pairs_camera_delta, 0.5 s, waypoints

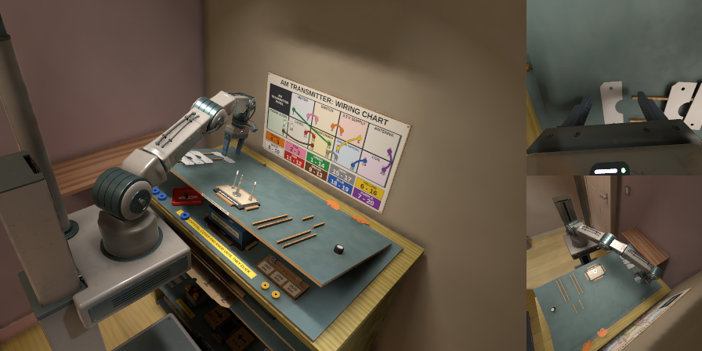R -139 -101 1522, -29 90 34, -57 13 -81, 80. Base. Camera 1700, 7 -83 -56

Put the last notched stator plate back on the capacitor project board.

position x=-3 y=-39 z=-122 rotation rx=+4.2 ry=-12.7 rz=-11.5 | base forward=+0 left=+0 turn_left=+0.0
